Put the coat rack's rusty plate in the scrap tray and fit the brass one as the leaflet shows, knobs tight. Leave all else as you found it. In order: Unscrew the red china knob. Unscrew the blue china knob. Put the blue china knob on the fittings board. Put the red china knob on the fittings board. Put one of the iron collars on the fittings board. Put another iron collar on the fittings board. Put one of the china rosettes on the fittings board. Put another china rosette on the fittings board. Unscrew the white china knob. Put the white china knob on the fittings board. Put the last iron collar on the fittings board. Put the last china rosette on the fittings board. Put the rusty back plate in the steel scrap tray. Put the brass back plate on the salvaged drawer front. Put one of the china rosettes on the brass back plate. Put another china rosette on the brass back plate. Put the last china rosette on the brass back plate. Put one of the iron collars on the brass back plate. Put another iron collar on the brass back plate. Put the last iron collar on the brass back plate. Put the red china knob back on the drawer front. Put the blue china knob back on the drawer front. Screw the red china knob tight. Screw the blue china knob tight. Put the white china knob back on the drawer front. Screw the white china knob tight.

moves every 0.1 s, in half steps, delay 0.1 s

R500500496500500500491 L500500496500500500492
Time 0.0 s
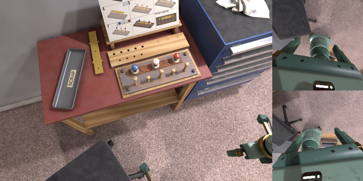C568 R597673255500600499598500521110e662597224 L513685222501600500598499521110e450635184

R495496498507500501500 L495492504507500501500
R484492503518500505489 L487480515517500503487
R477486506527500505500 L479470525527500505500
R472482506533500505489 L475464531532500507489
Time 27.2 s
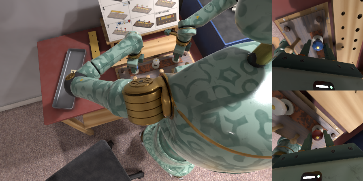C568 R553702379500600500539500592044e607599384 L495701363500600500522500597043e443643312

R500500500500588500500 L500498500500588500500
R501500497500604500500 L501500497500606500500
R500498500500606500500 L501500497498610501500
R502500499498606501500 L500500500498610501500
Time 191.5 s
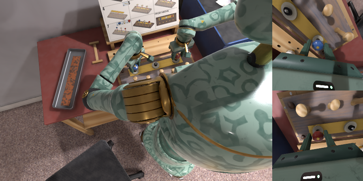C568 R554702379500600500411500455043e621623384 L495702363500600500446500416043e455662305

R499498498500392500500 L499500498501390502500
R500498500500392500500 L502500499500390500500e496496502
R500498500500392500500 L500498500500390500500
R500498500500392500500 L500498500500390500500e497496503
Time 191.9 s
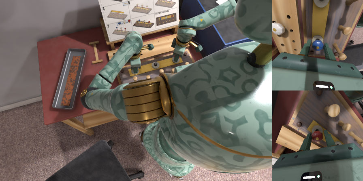C568 R553702379500600500472500404043e618617385 L495702363500600500524500403043e454660305

R500498500502392499500 L500498500501390502500
R500500500502392499500 L499500498500392500500
R499500498500392500500 L499500498500392500500e496494502
R500498500500392500500 L499500498500390500500
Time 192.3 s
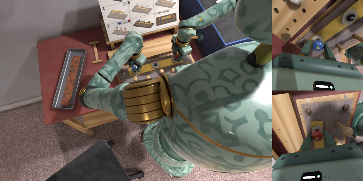C568 R553702379500600500550500413043e615611386 L495702363500600500587500451043e452659306

R502498499500392500500 L502498499500390500500e497496503
R501498497500392500500 L500498500500390500500
R500500500502392499500 L502498499501390502500e497496503
R500500500501392497500 L500498500501390502500
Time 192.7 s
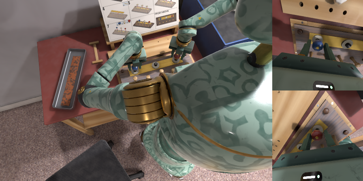C568 R553702379499600500597501476043e612606386 L495702363500600500595500531043e451658306

R500498500501392497500 L500500500500392500500
R500498500500392500500 L499500498500392500500e496496502
R500498500500400500500 L501498497500398500500
R501500497500438500500 L502498499500436500500
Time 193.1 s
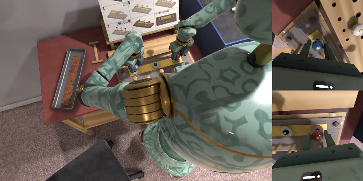C568 R553702379500600500585500553043e609602385 L495702363500600499543501590043e450656307

R501500497500478500500 L500498500500476500500
hold
R500498500500500500460 L500500500500500500460
R500498500500500500460 L500500500500502500460
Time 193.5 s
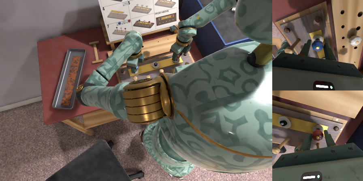C568 R553702378500600500573500568040e608600385 L495702363500600499525501597043e450656307

R499498498500500500467 L502500499502502499466
hold
R499498498500508500500 L502500499500508500500
R499498498500546500500 L502500499500546500500e505506497
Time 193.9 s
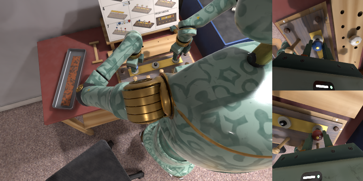C568 R554702379500600500573500568033e608600385 L495702363500600499526501597033e450656307

R500498500500588500500 L502500499500586500500
R500498500500606500500 L502500499500606500500
R500498500498610501500 L502500499499610498500e505508496
R500498500498610501500 L501500497499612498500
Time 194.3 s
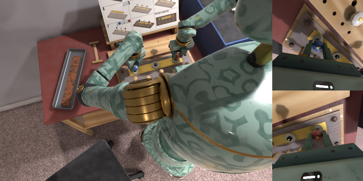C568 R553702379500600500599500512033e610603385 L495702363499600500578501563033e451656307

R502498499498610501500 L501500497499610498500e506508493
R503498501498610501500 L501500497499610498500
R504498500499610503500 L499500498499610498500e505508496
R504498500499612503500 L499500498499610498500
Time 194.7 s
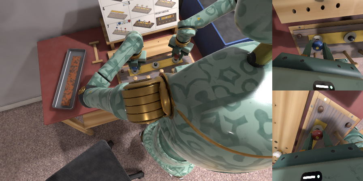C568 R553702379500600500576500435033e612607385 L495702363499600501599501485033e452658306

R504498500498612501500 L499500498497610499500e505506496
R505498497500610500500 L499500498497610499500
R505498497500610500500 L499500498497608499500e505506496
R505498497498610501500 L499500498497610499500
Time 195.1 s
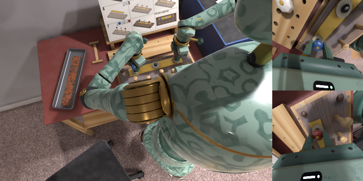C568 R553702379500600500504500400033e615612385 L495702363500600502556501417033e453660305

R507498497499610503500 L499500498497610499500e505506497
R506498495499610503500 L499500498497610499500
R506498495498610501500 L499500498497610499500e507504501
R506500493498610501500 L497500499498610501500
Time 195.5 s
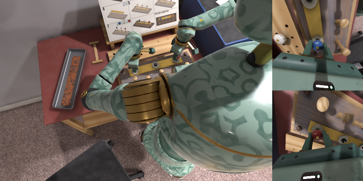C568 R553702379500600501430501429033e619618385 L495702363501600501478502402033e454661304

R506500493498612501500 L498500501498610501500e508506503
R506500493496610502500 L498500501498610501500
R505500491496610502500 L500500500498610501500e508506503
R503500492497610503500 L500500500498610501500
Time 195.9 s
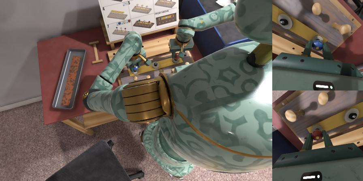C568 R553702380501600501400501504033e621625383 L495702363501600500413501450033e455662304

R503500492499610503500 L500500500498610501500e509508500
R503500492499610503500 L500500500500610500500
R501500493499610503500 L500500500500608500500e511508499
R501500493499610503500 L501500502500610500500
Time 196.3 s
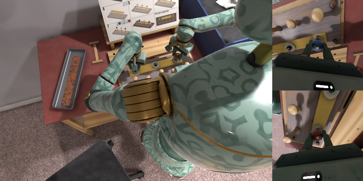C568 R553702379501600500428501569033e623632381 L495702363501600500402501520033e457663304

R501500493500610504500 L501500502500610500500e511508499
R500500496500608504500 L503500501500610500500
R500500496501602502500 L502500499500602500500e512510497
R500500496501564502500 L502500499500564500500
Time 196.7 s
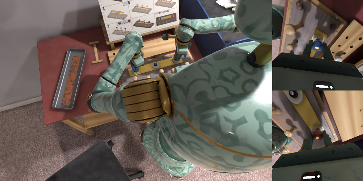C568 R553702379501600500511500599033e625640378 L495702363500600500456500590033e458665303

R501500497501522502500 L502500499500524500500
hold
hold
R501500497501496502510 L502500499500496500510
R501500497501484502500 L502500499500484500500
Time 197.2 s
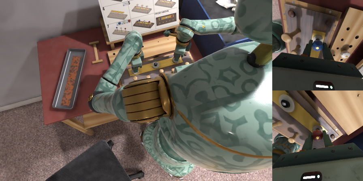C568 R553702379501600500530500596033e625643376 L495702363500600500474500597033e459666303

R501500497500448500500 L502500499500448500500
R499498498500410500500 L500498500500412500500e493494503
R498498501501394502500 L498498501500394500500
R500498500501390502500 L500498500500390500500e492494502
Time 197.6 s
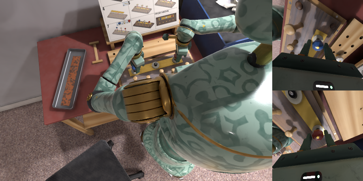C568 R553702379501600500493500600043e625639378 L495702363500600500441500581043e458665304

R500498500500390500500 L500498500501390502500
R499498498500390500500 L502498499501392502500e494494501
R500498500502392499500 L499500498501392502500
R500498500502392499500 L499500498500390500500e494494501
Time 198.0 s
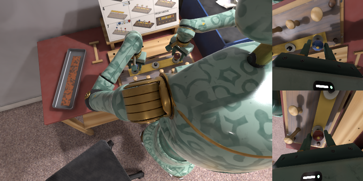C568 R553702379500600500422500563043e624632381 L495702363500600500401500512043e457663304

R500500500500390500500 L500498500500390500500
R500500500500390500500 L500498500500390500500e495496503
R500498500500392500500 L500500500501392502500
R499498498500392500500 L502500499501392502500
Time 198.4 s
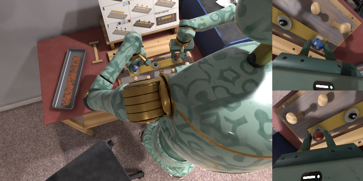C568 R553703379500600500401500486043e622625383 L495702363501600500423500436043e455662304

R499498498500390500500 L500498500501392502500e496494502
R499498498502390499500 L500498500500390500500
R500498500502392499500 L501500497500390500500e496496502
R502500499500392500500 L499500498500390500500
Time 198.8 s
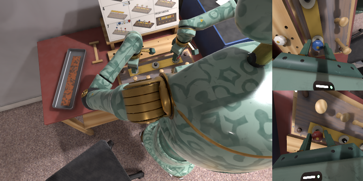C568 R553702379500600500442500418043e619618385 L495702363500600500494500400043e454660305

R500500500500390500500 L500500500500392500500e496496502
R500498500500390500500 L500498500501392502500
R500498500500392500500 L499498498501390502500e497496503
R499498498502392499500 L499498498500390500500
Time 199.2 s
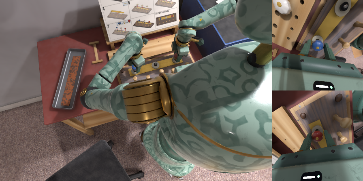C568 R553703379500600500520500402043e616612386 L495702363500600500569500427043e453659305

R499498498502390499500 L500500500500390500500
R500498500499390498500 L500500500500392500500e497496503
R502500499499392498500 L502498499500392500500
R500498500500392500500 L502498499500392500500e496496502
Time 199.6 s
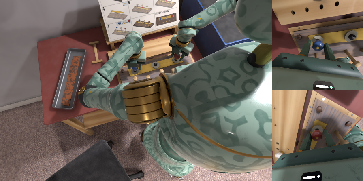C568 R553702378500600500580500439043e612607386 L495702363499600500600501491043e452658306

R499498498500390500500 L500498500501390502500
R500500500502390499500 L499500498501390502500e498496501
R502500499502390499500 L499500498500390500500
R500498500500398500500 L502500499502398499500
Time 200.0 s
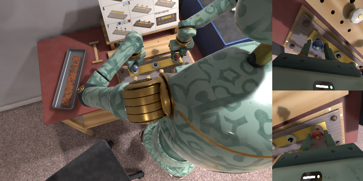C568 R553703379500600500596500526043e609602385 L495702363499600500568501573043e451657307

R499498498500436500500 L500498500500436500500
hold
hold
R502500499500500500460 L502500499500500500460
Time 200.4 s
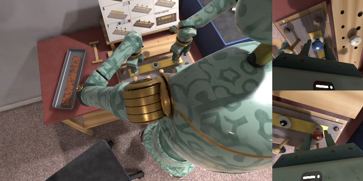C568 R553702379500600500573500569043e608600385 L495702363500600499525501597043e450656307

R502500499500500500460 L502500499500500500460
R500500500500500500465 L502498499501500502465
hold
R499500498500508500500 L502498499502508499500
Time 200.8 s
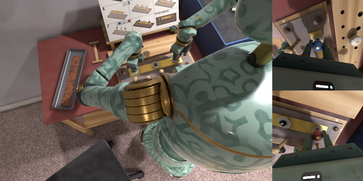C568 R554702379500600500572500569033e608600385 L495702363500600499525501597033e450656307

R499500498500546500500 L502498499500546500500e505508496
R499500498498588501500 L502500499500588500500
R499500498498608501500 L502500499499606498500
R500500500498610501500 L502500499499610498500e505508496
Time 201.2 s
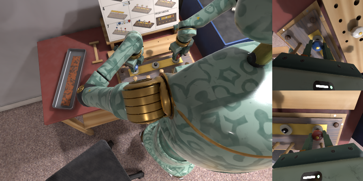C568 R553702379500600500591500541033e609601385 L495702363499600500555501583033e451657307

R502500499498610501500 L501500497499610498500
R502500499498610501500 L501500497499610498500e506508495
R502500499499610503500 L501500497499610498500
R502500499499610503500 L499500498497610499500e505506496
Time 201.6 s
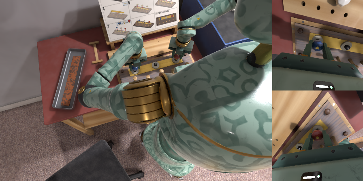C568 R553702379501600500592499462033e611605385 L495702363499600501599501516033e452658306

R504500498499610503500 L499500498497610499500
R504500498499610503500 L499498498497610499500e505506496
R504500498499610503500 L499500498497610499500
R505500497499612503500 L499500498497610499500
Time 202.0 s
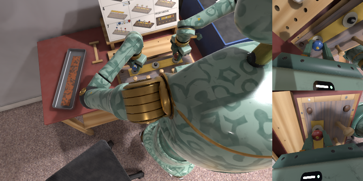C568 R553702379501600500535500406033e614610386 L495702363499600501579501439033e453660305

R505500497501610502500 L499500498497610499500e504504498
R505500496501610502500 L499500498497610499500
R505500496501610502500 L497498499497610499500e506506499
R505500496498612501500 L497498499496610500500
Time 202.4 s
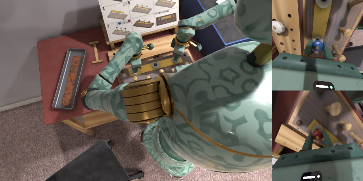C568 R553702379500600500455500411033e617616385 L495702363500600502509502400033e454661304

R506500495498610501500 L497498499498608501500
R506500493498610501500 L498500501498610501500e507506501
R504500494499610503500 L498500501498610501500
R504500494499610503500 L498500501498610501500e507506501
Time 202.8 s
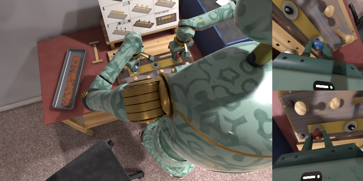C568 R553703379501600501404501473033e620623384 L495702363501600501433501426033e455662304

R504500494499610503500 L498498501500610500500
R503500492499610503500 L500498500500610500500e509506500
R503500492499610503500 L500498500500610500500
R501500493499610503500 L501498502500610500500e509508500
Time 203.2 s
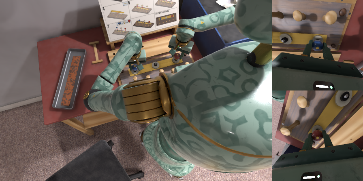C568 R553703379501600501415501552033e622630382 L495702363501600500400501499033e456663304

R502500495499610503500 L501498502500610500500
R502500495499610503500 L501498502500610500500e511508499
R502500495500610504500 L503498501500610500500
R500500496502602504500 L502498499499602498500e510508498
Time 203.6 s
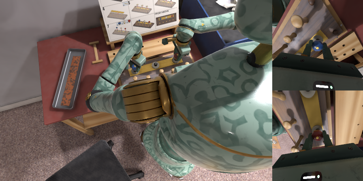C568 R553703379501600500480501598033e624637379 L495702363500600500431500573033e458664303

R500500496501564502500 L502498499499564498500
L502498499499524498500
R501500497
hold
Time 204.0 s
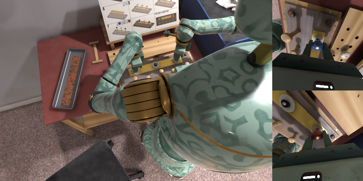C568 R553702379501600500529500596033e625642376 L495702363500600500473500596033e459666303

R501500497501498502510 L502498499500498500510
R501500497501496502500 L502498499500496500500
R501500497501486502500 L502500499499486498500
R500500500500450500500 L500500500499450498500
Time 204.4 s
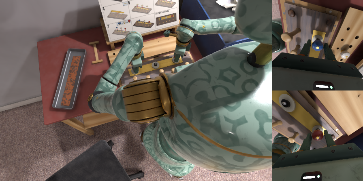C568 R553703379500600500528500596043e625642376 L495702363499600500473500596043e459666303

R500500500500412500500 L500498500500412500500e493494503
R500498500500396500500 L500498500501394502500
R500498500500394500500 L499500498500392500500e492494502
R500498500500394500500 L499500498500392500500
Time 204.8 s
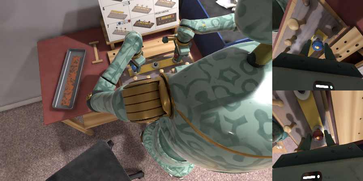C568 R553703379500600500474500597043e625637379 L495702363500600500426500567043e458664304

R499498498502394499500 L500500500500392500500e495494503
R499498498501394502500 L500498500501392502500
R500498500500394500500 L502498499501392502500e495496503
R500498500500394500500 L500498500500392500500
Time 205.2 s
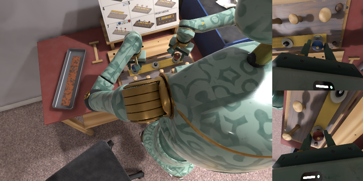C568 R553703378500600500413500549043e623630382 L495702363500600500400500493043e456663304

R500498500500394500500 L500500500500392500500e496496500
R500498500500394500500 L499500498500392500500
R500498500502394499500 L501500497501392502500e496496502
R499498498502394499500 L500498500501392502500
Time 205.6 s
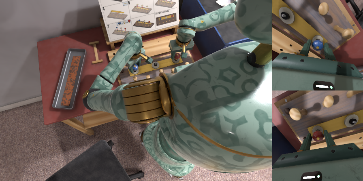C568 R553703379500600500404500472043e621623384 L495702363501600500436501423043e455662304

R499498498500394500500 L500498500500392500500e495494504
R500500500500394500500 L500498500500390500500
R502500499500394500500 L502500499500392500500e496496502
R500498500500394500500 L500500500500392500500
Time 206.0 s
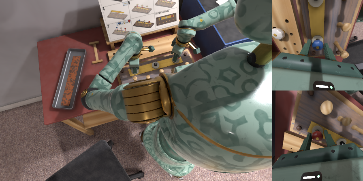C568 R553703379500600500453500412043e618617385 L495702363500600501512500401043e453660305

R500498500500394500500 L499500498500392500500e496496502
R500498500500394500500 L499498498501392502500
R499498498500392500500 L500498500500392500500e497496503
R499498498502392499500 L500498500500392500500
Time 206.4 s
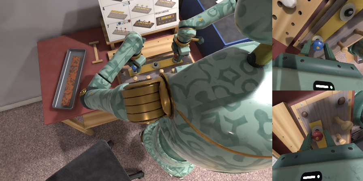C568 R553703379500600500520500402043e615611386 L495702363500600501573500432043e452659305

R500500500502402499500 L501500497500398500500
R500500500500438500500 L499500498500436500500e500498500
L500498500500478500500
hold
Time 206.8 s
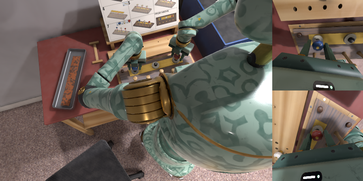C568 R553703379500600500581500441043e613607386 L495702363500600500600500501043e452658306

R502498499500500500460 L502500499500500500460
R500498500500500500460 L502500499500500500460
R503498497499502498490 L502498499500502500461
R503498497499502498490 L499498498
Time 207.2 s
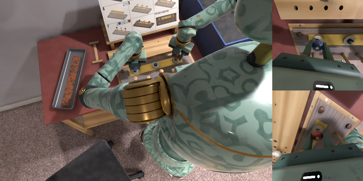C568 R553703379499600500584501445034e613607386 L495702363500600500600500505033e452658306

R503498497500508500490 L499498498500508500500
R503498497500542500500 L499498498500542500500
R504498498499580498500 L499498498500580500500
R504498498498598501500 L499498498500600500500e505508497
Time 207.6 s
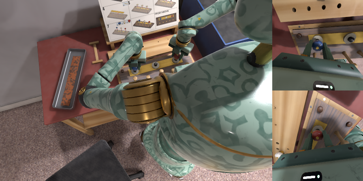C568 R553703379499600500576501435034e613608386 L495702363500600500600500492033e452658306

R504498498498602501500 L499498498500604500500
R503498497498604501500 L499498498500604500500
R503498497498604501500 L499498498499606498500e505504496
R503498497498604501500 L499498498499606498500
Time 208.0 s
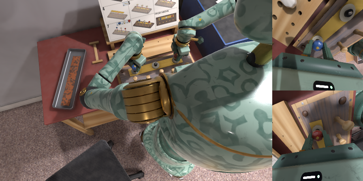C568 R553703379500600501512501401034e616612386 L495702363500600501567501426033e453660305

R503498497498604501500 L499498498499604498500
R505498496498604501500 L500498500497604499500e505506497
R505498496498604501500 L500498500497604499500
R505498496498604501500 L499498498497604499500
